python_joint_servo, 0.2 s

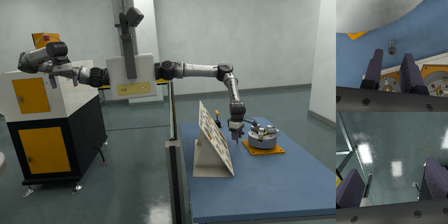R joints 145 67 -119 124 -61 98 -126, 364 -325 463, 0 0 -100, 0 -100 0, 94. L joints 53 84 -85 94 83 -60 56, 378 572 60, 0 0 -100, 69 -73 0, 29. Torso joints 405. Base. Camera 1543 86 628, -95 8 -30, 11 99 -9
right.servo_j([2.526, 1.161, -2.072, 2.158, -1.064, 1.707, -2.203])
right.gripper.move(0.094)
left.servo_j([0.930, 1.458, -1.476, 1.648, 1.449, -1.041, 0.975])
left.gripper.move(0.029)
torso.move(0.405)
base.move(0.000, 0.000, 0.000)

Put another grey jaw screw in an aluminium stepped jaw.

right.servo_j([2.528, 1.160, -2.071, 2.156, -1.062, 1.709, -2.204])
left.servo_j([1.061, 1.428, -1.635, 1.589, 1.479, -1.007, 0.946])
torso.move(0.404)
